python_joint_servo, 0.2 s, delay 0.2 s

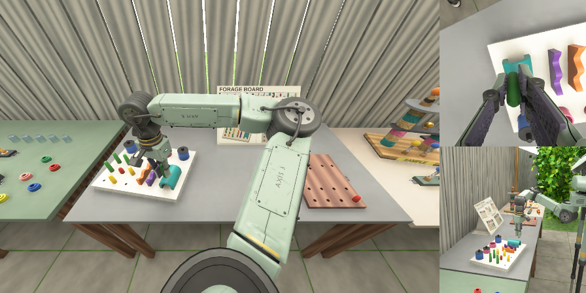R joints 34 109 -79 120 -68 90 -70, 575 197 125, 0 0 -100, 38 92 0, 15. Torso joints 617. Base. Head 0 42. Camera 239 0 553, 74 0 -67, 0 -100 0
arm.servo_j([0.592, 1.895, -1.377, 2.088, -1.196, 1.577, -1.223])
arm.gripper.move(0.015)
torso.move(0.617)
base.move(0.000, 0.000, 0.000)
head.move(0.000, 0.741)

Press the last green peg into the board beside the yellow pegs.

arm.servo_j([0.282, 1.896, -1.446, 1.861, -1.222, 1.595, -1.165])
arm.gripper.move(0.000)
head.move(0.002, 0.741)
